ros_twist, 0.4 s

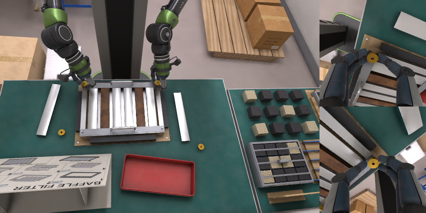R 265 -150 57, -2 0 -100, -62 -78 2, 25, tips 0 -22 146, 12 20 147, -12 20 147. L 262 159 56, -2 1 -100, 96 27 -2, 26, tips 0 22 145, 12 -21 147, -12 -20 147. Base. Camera 787 3 877, -44 16 -88, 9 99 14

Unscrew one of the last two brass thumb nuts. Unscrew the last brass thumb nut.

right_twist: {linear: {x: 0.001, y: -0.001, z: 0.000}, angular: {x: 0.01, y: 0.00, z: -0.10}}
right_gripper: {position: 0.003}
right_thumb: {thumb_x: 0.000, thumb_y: 0.002, thumb_z: 0.000}
right_index: {index_x: 0.000, index_y: -0.002, index_z: 0.000}
right_middle: {middle_x: 0.000, middle_y: -0.016, middle_z: 0.000}
left_twist: {linear: {x: 0.003, y: -0.001, z: 0.001}, angular: {x: 0.01, y: -0.01, z: -0.09}}
left_gripper: {position: 0.013}
left_thumb: {thumb_x: 0.000, thumb_y: -0.011, thumb_z: 0.000}
left_index: {index_x: 0.000, index_y: 0.013, index_z: 0.000}
left_middle: {middle_x: 0.000, middle_y: 0.013, middle_z: 0.000}
cmd_vel: {linear: {x: 0.000, y: 0.000}, angular: {z: 0.000}}
